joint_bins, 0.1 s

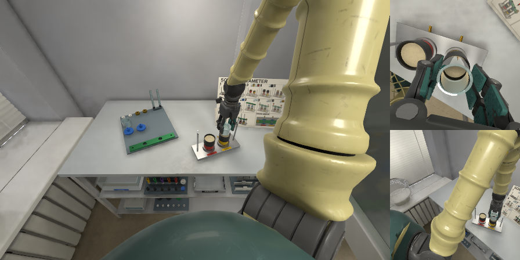R joints 158 25 -32 129 -22 -20 -1, 458 -532 149, 1 1 -100, -31 -95 -1, 50. Torso joints 705. Head -39 45. Camera 113 -52 705, 55 -44 -71, -63 -78 0

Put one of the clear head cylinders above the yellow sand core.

128 128 128 128 128 128 128 92 128 128 128
